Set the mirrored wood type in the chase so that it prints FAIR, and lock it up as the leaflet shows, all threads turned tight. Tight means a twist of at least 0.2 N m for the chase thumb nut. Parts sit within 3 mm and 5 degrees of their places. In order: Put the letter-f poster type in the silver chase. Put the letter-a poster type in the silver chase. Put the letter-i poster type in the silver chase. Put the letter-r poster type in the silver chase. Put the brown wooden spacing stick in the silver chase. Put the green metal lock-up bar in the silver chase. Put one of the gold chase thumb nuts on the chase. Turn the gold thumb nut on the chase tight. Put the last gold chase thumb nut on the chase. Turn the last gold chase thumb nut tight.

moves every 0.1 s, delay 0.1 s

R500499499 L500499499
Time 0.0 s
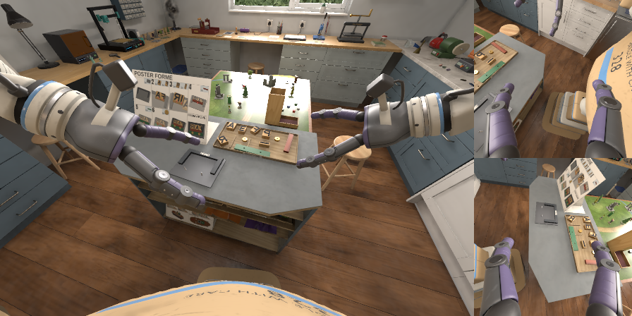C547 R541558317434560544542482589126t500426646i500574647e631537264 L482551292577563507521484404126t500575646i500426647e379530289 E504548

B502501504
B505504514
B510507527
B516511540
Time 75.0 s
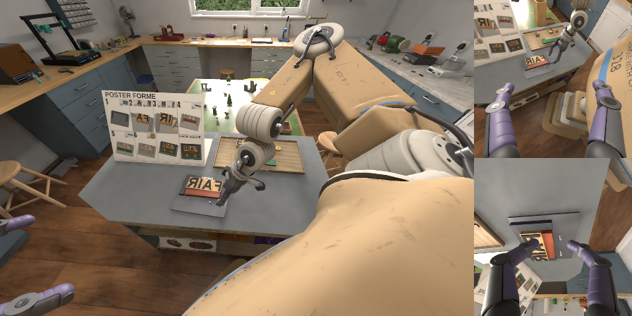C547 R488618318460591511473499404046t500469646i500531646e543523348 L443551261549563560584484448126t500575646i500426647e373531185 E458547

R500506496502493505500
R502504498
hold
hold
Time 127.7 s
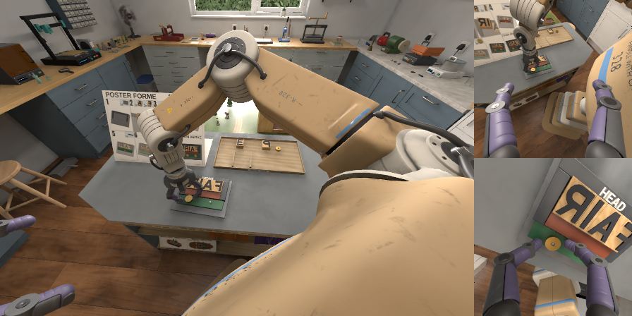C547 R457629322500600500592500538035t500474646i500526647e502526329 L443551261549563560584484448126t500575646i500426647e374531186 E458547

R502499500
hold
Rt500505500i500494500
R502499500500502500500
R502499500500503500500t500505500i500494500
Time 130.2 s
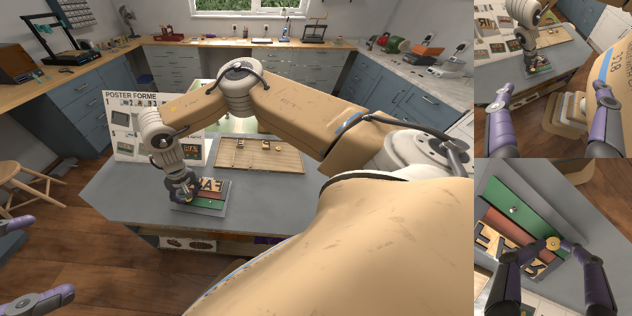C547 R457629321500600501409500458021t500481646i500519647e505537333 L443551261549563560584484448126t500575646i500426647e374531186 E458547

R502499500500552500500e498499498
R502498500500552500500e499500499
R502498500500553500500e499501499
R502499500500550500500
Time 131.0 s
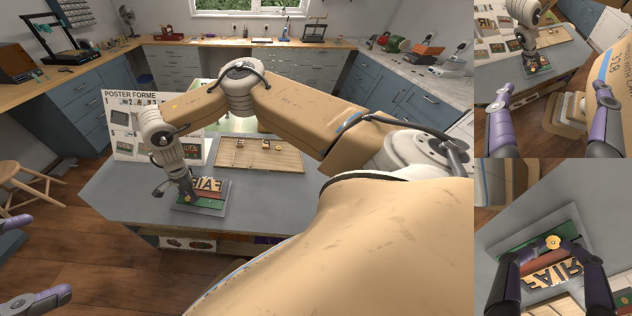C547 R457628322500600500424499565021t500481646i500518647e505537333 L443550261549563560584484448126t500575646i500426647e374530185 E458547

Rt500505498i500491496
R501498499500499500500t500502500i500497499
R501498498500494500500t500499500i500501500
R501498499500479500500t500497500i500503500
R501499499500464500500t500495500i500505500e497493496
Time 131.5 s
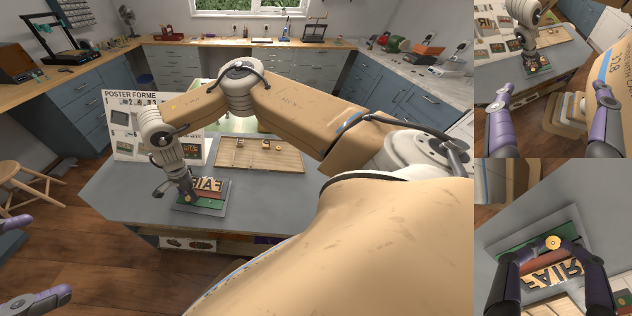C547 R457628321500600501419500559025t500479646i500520647e505537333 L443550261549563560584484448126t500575646i500426647e374530185 E458547

R501499499500457500500t500495500i500505500
R501499500500456500500t500498500i500503500
R502499500500457500500e497490496
R502499500500459500500
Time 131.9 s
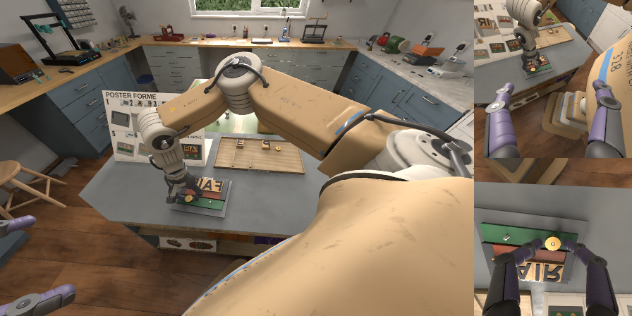C547 R457629321500600500400500501034t500475646i500525647e504534332 L443551261549563560584484448126t500575646i500426647e374531185 E458547

R502500500500474500500
R502501500500490500500
hold
R502500500
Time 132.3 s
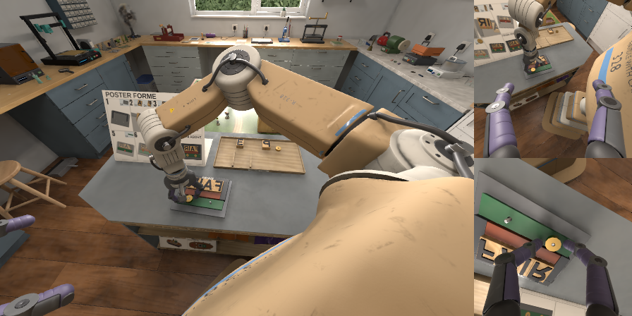C547 R457629321500600500405500470033t500475646i500525647e503532331 L443551261549563560584484448126t500575646i500426647e374531186 E458547

hold
hold
R501499500t500505500i500494500
hold
R501499500499501500500t500505500i500494500
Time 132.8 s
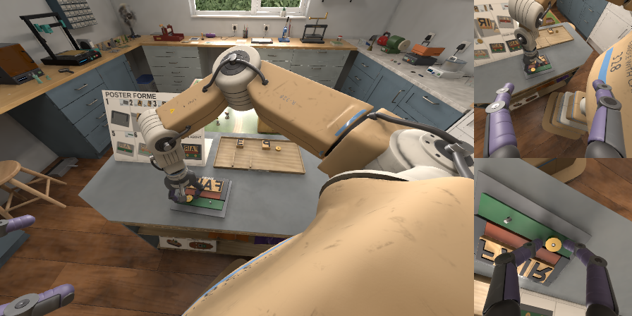C547 R457629321500600500405500470031t500476646i500524647e503532331 L443551261549563560584484448126t500575646i500426647e374531185 E458547

Rt500505500i500494500
R501499500500501500500t500504499i500493498
Rt500513494i500479491
R502499500500502500500t500522489i500468483
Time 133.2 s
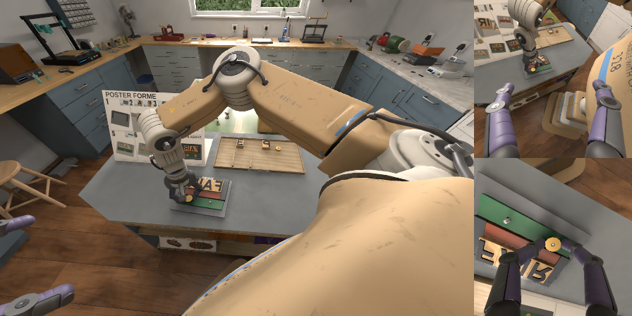C547 R457629321500600500404500471023t500480647i500520647e503532331 L443551261549563560584484448126t500575646i500426647e374531186 E458547

Rt500524488i500465481
R502498500500502500500t500524489i500465481
R501498500500504500500
R501498500500513500500
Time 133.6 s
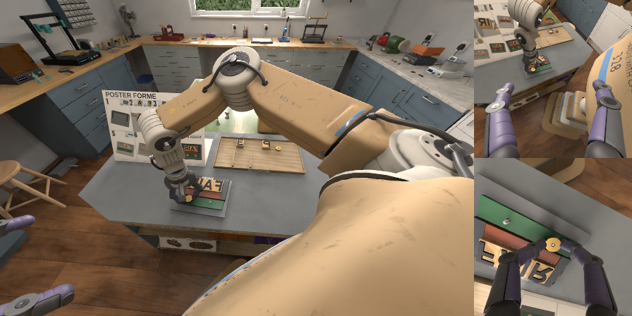C547 R457630321500600500404500473020t500482645i500518646e503532331 L443551261549563560584484448126t500575646i500426647e374531185 E458547

R501498500500523500500
R501498500500528500500
R501498500500529500500
R502498499500529500500
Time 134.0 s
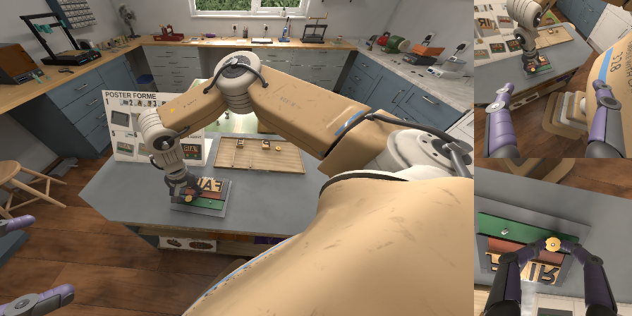C547 R457630322500600499400500500020t500481645i500518646e504534332 L443551261549563560584484448126t500575646i500426647e374531185 E458547

R501498497500529500500e499505500
R501498497500529500500
R501498498500526500500
R501499499500516500500
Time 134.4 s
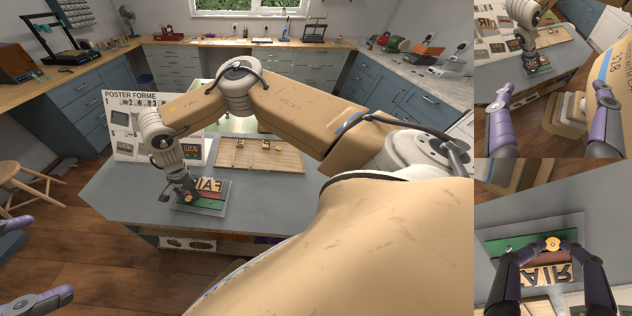C547 R457629321500600500409500542019t500482645i500517646e504536333 L443551261549563560584484448126t500575646i500426647e374531185 E458547

R502499500500507500500
hold
hold
R502498500500509500500
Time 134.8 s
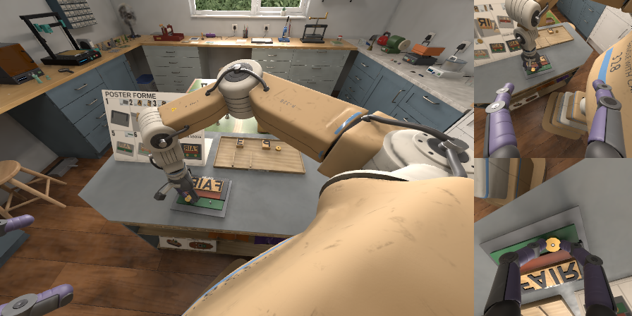C547 R457629321500600500416500554019t500482645i500517646e505538333 L443551261549563560584484448126t500575646i500426647e374531185 E458547

R502498500500516500500
R502499500500513500500
hold
hold
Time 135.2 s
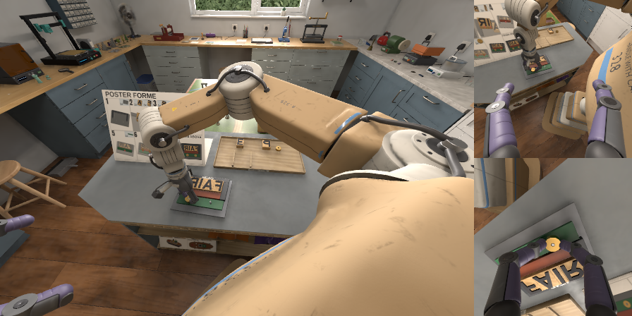C547 R457629321500600499425501566019t500482645i500517646e505539333 L443551261549563560584484448126t500575646i500426647e374531185 E458547

R501498500t500518493i500474488
R501497500t500506498i500490497
Rt500499500i500501500
R502494499t500497500i500503500
R502485499t500496500i500505500e500488500
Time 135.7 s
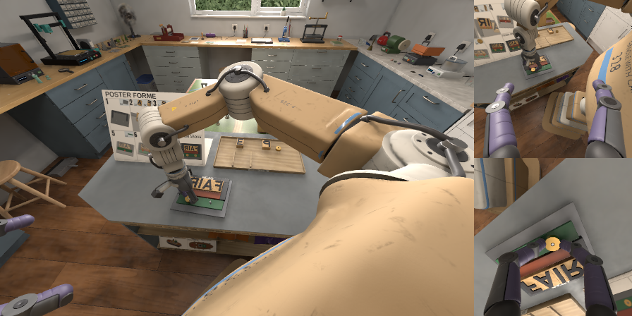C547 R457629321500600499425501566022t500480646i500518647e505538333 L443551261549563560584484448126t500575646i500426647e374531185 E458547

R503475501500499501500t500492500i500508500e503478500
R509467507500494501500t500494500e510469504
R519465514500488500500
R530472522500484500500
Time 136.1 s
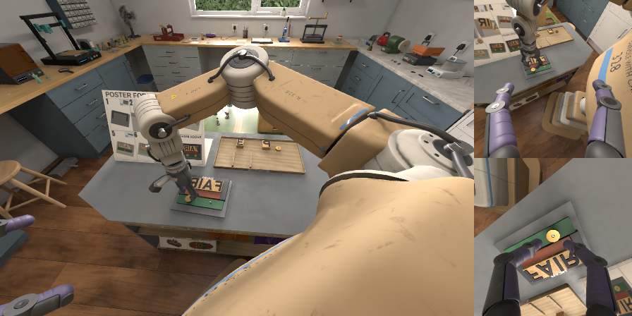C547 R458620323499600500423500564036t500473646i500526647e507530334 L443551261549563560584484448126t500575646i500426647e374531186 E458547

R538481529500482500500e535480517
R542489533500482499500e539481516
R542494533500482499500e539487514
R544497533500482499500e540494513
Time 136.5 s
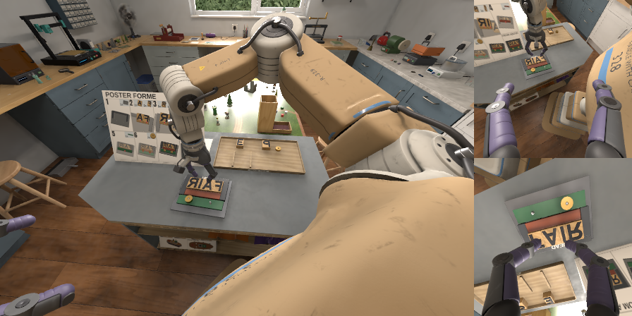C547 R472612334499600500410499543039t500472646i500528647e522520341 L443551261549563560584484448126t500575646i500426647e374531185 E458547

R543498532500482499500
R543499532500482499500
R543499532500481500500
R544500532500481500500
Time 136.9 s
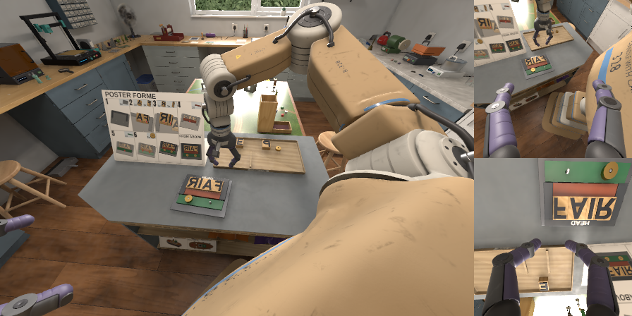C547 R491611348500600500401500517039t500472646i500528647e541518346 L443551261549563560584484448126t500575646i500426647e374531185 E458547

R544500531500482499500
R544501531501482499500
R543501530501482500500
R545501531501481500500
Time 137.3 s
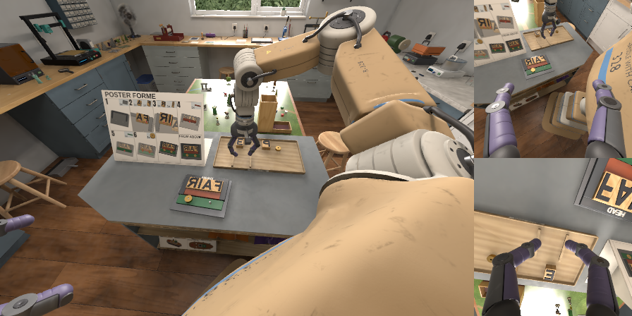C547 R509611361500600499401499490039t500472646i500528647e557520347 L443551261549563560584484448126t500575646i500426647e373531185 E458547

R545502530501481499500
R544503529501481499500
R543503528501482500500
R543505528501487500500e514512499
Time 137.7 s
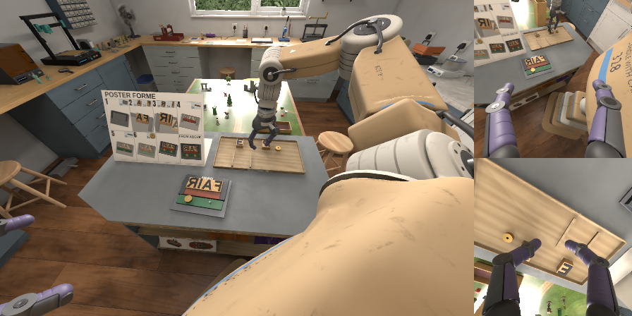C547 R528613374499600499407499463039t500472646i500528647e569523345 L443551261549563560584484448126t500575646i500426647e373531185 E458547

R542507527501493499500e511516500
R537510523
R530513519
R520514512e496512503
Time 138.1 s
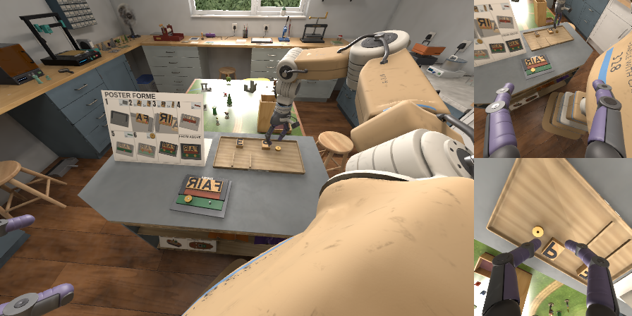C547 R546617386499600499413499451039t500472646i500528647e575528345 L443551261549563560584484448126t500575646i500426647e373531185 E458547

R511513507e495513503
R504507502
hold
R500499498
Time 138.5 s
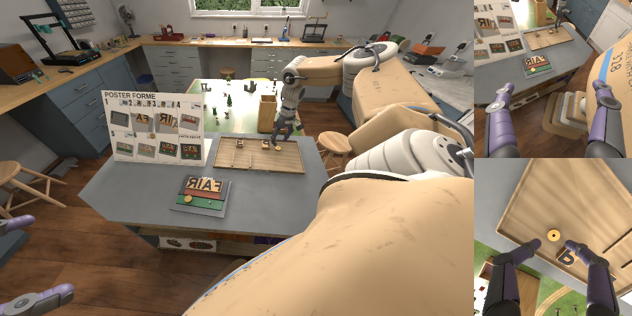C547 R552623390500600499413500451039t500472646i500528647e575533345 L443551261549563560584484448126t500575646i500426647e373531185 E458547

hold
R500499498
R499505498
R498511498
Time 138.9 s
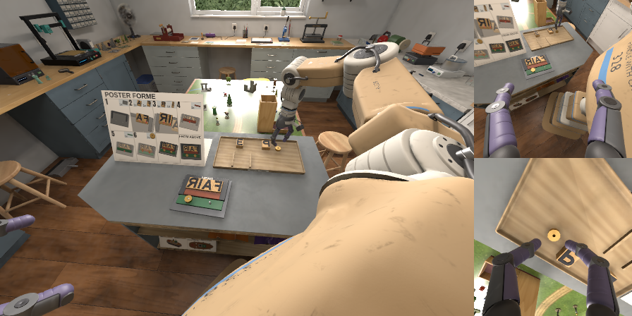C547 R552623390500600500413500451039t500472646i500528647e575533345 L443551261549563560584484448126t500575646i500426647e373531185 E458547

R498514498
R499515498
R500513498e497512502
R500509499
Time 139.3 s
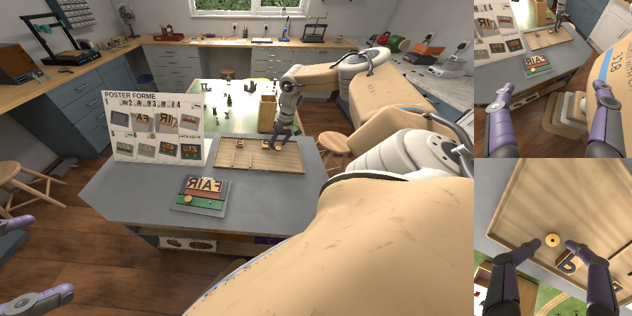C547 R551629390500600500413500451039t500472646i500528647e574536346 L443551261549563560584484448126t500575646i500426647e373531185 E458547

R500505498
hold
hold
hold
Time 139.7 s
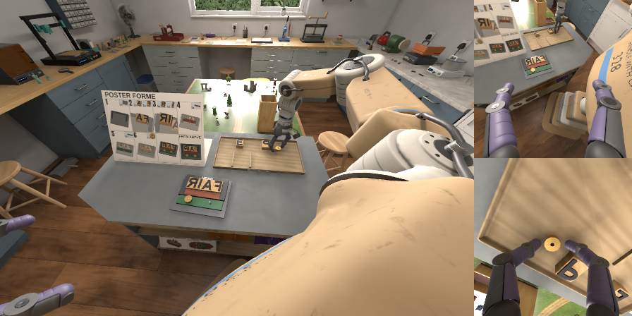C547 R551633389500600500413500451039t500472646i500527647e574538346 L443551261549563560584484448126t500575646i500426647e373531185 E458547

hold
hold
hold
R499497498
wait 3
Rt500505500i500495500
hold
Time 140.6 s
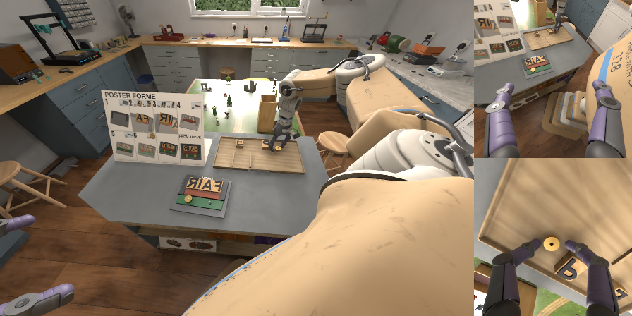C547 R551632389500600500413500451039t500472646i500527647e574538346 L443551261549563560584484448126t500575646i500426647e373531185 E458547

Rt500505500i500495500
Rt500504500i500495500
Rt500505500i500495500
Rt500505500i500495500
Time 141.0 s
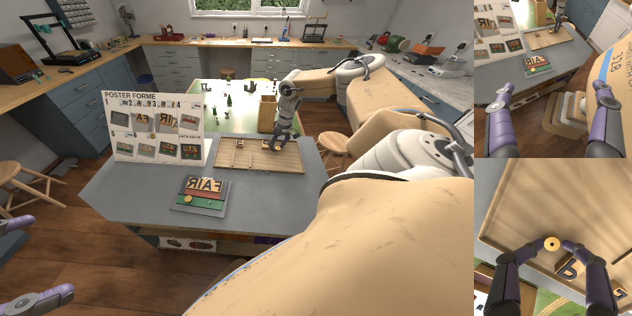C547 R551632389500600500413500451027t500478646i500522647e574538346 L443551261549563560584484448126t500575646i500426647e373531185 E458547

Rt500502500i500495500
Rt500502499i500495498
Rt500506497i500490496
Rt500510496i500485494
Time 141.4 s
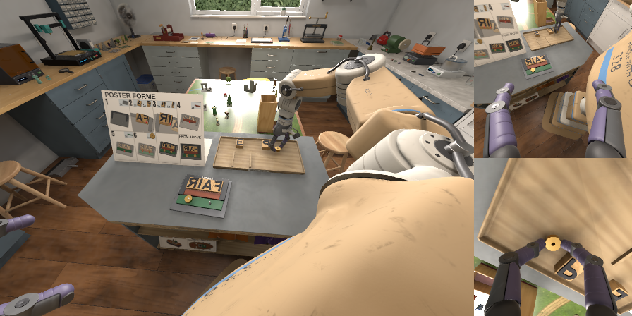C547 R551632389500600500413500451022t500480646i500519647e574538346 L443551261549563560584484448126t500575646i500426647e373531185 E458547

R500492498i500487495
R500480498t500510497i500486495
R495470497500496500500
R487465494500490500500
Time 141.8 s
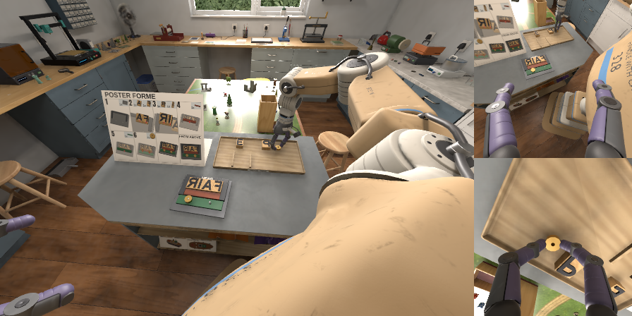C547 R551629389500600500413500451020t500481645i500518646e575537346 L443551261549563560584484448126t500575646i500426647e373531185 E458547

R476468490500485500500
R466475487500482499500
R459483485500481499500
R457489484499481500500
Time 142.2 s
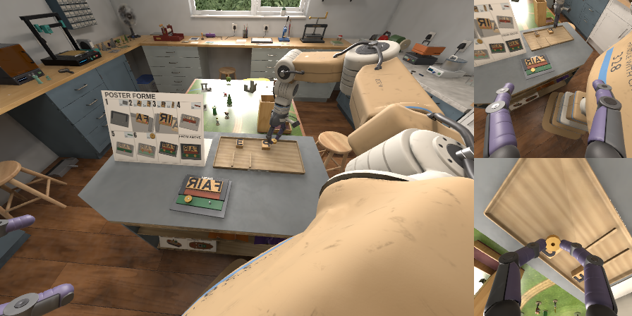C547 R541617386500600501424500435020t500481646i500518646e573531346 L443551261549563560584484448126t500575646i500426647e373531185 E458547

R457493483499481500500
R456495482500481500500
R457496481500481500500
R457497479500481501500e469494502
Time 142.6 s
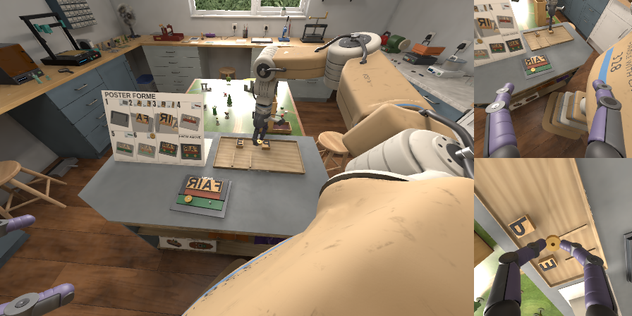C547 R523614380501600500445501417020t500481646i500518646e563528348 L443551261549563560584484448126t500575646i500426647e373531185 E458547

R459498476499481501500e470493500
R461498472499481500500
R464498469500481500500
R467498466500481501500e475492497
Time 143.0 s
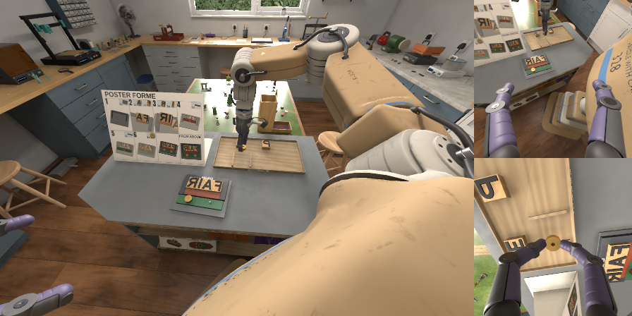C547 R506613371501600500470500404020t500481646i500518646e550526348 L443550261549563560584484448126t500575646i500426647e373530185 E458547

R470500463500481501500e475491496
R473500461500481501500
R477501459499481500500
R480500457499481500500
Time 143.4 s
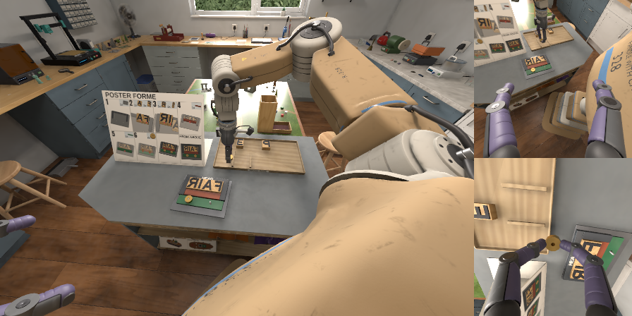C547 R492614356500600501498501400020t500481646i500518646e541523347 L443551261549563560584484448126t500575646i500426647e374531185 E458547

R483501456500481500500
R484502455500481501500
R484504455499481500500
R485506456499481500500e472500490
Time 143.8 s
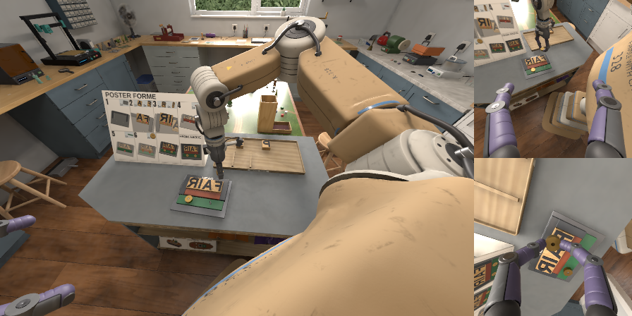C547 R484615338500600501526501403020t500481646i500518646e532523345 L443551261549563560584484448126t500575646i500426647e374531185 E458547

R487508460499482500500
R490510467499485500500
R492512475499488500500
R496514484500491501500
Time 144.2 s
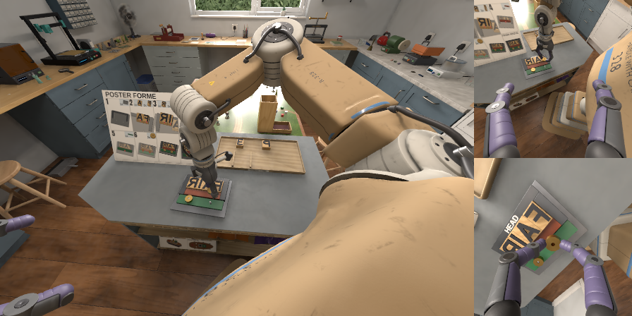C547 R478619322501600500550500413020t500481646i500518646e521524341 L443551261549563560584484448126t500575646i500426647e374531186 E458547

R499510493500482501500
R500504497500463500500
R501500500500449500500
R502499500500445500500
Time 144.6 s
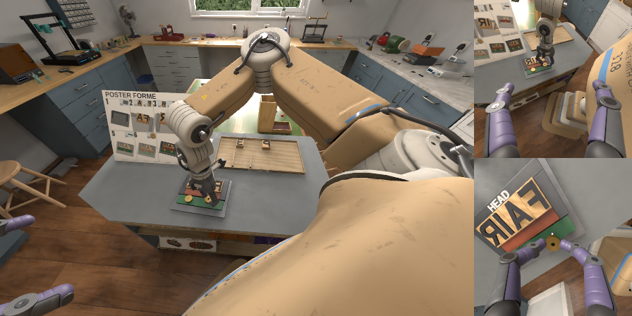C547 R476623317500600500575500434020t500481646i500518646e516526339 L443551261549563560584484448126t500575646i500426647e374531185 E458547

R502498500499444500500
R501498500500444500500
R501499500500443501500
R501499499500444501500
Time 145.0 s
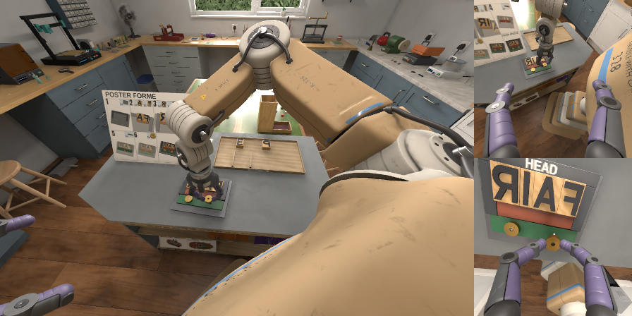C547 R476623317501600500600499510020t500481646i500518646e516524339 L443551261549563560584484448126t500575646i500426647e374531185 E458547

R501498500500444500500
R501498500500443500500e495492494
R501499500500444500500
R501499499500445500500
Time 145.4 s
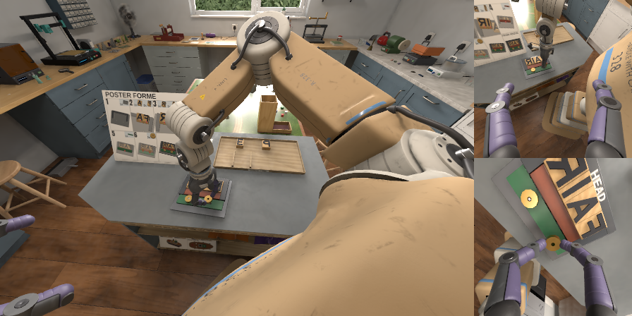C547 R476623317500600500560500580020t500481646i500518646e515520337 L443551261549563560584484448126t500575646i500426647e374531185 E458547

R502499499499443500500
R502498500499444500500e497490494
R501498500500456500500
R501498500500477500500
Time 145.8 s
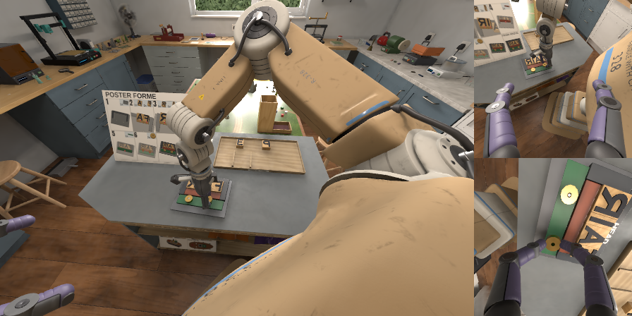C547 R476624317500600500482500598020t500481646i500518646e513517335 L443551261549563560584484448126t500575646i500426647e374531185 E458547

hold
hold
hold
hold
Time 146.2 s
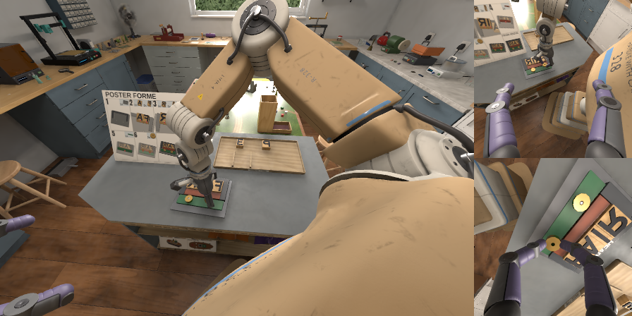C547 R476623317500600500463500593020t500481646i500518646e513516334 L443551261549563560584484448126t500575646i500426647e374531185 E458547

R502500500
hold
hold
R502499500
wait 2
R502500500
R503502500
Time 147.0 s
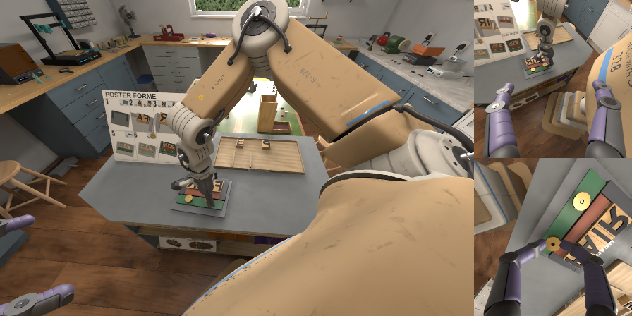C547 R476624318500600500463500593020t500481646i500518646e513516334 L443551261549563560584484448126t500575646i500426647e374531185 E458547

R503503501501500501500
R502503501
R501503500
R501502500
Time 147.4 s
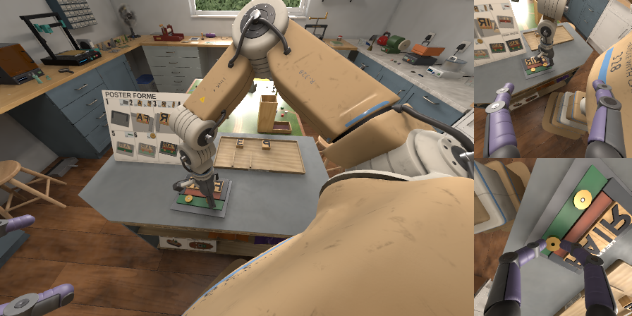C547 R477625318500600501463499593020t500481646i500518646e513517335 L443551261549563560584484448126t500575646i500426647e374531185 E458547

R501502500
R502503500
R502503499
R501503499
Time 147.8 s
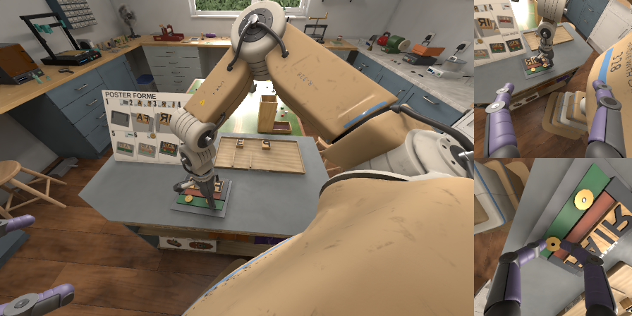C547 R477627318500600501463499593020t500481646i500518646e513518335 L443551261549563560584484448126t500575646i500426647e374531185 E458547

R501502500
R501501500
hold
hold
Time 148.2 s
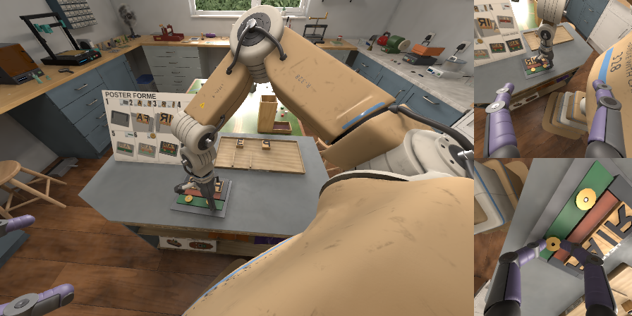C547 R477628318500600501463499593020t500482646i500518646e512519335 L443551261549563560584484448126t500575646i500426647e374531185 E458547

R501498500500522500500
R501499500500544500500
R501499500500554500500
R502499500500555501500
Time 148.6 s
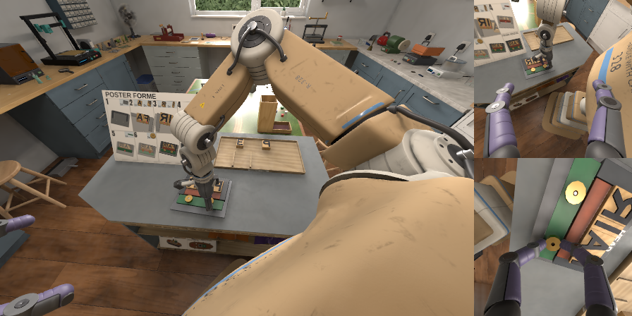C547 R477628318500600501493499600020t500481646i500518646e513521336 L443551261549563560584484448126t500575646i500426647e374531186 E458547

R501499500500555501500
R501499500500554500500e502506503
R501499500500554500500
R502498500500554500500
